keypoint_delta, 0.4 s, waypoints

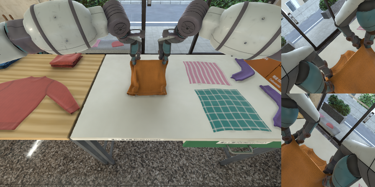R 126 329 555, -1 100 1, -30 -1 95, 2, tips 20 41 154, 30 62 155, 7 64 154. L -31 332 554, 0 100 0, -31 0 -95, 1, tips 22 -43 154, 34 -65 155, 6 -65 155. Base. Head 0 48. Camera 1274, 0 74 67, 100 0 0

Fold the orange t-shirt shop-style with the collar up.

R501473519498501504501501496t505538484i498476489m500490495 L499473517502501508499500500t503465485i494521490m501511494 B500500500 E504499
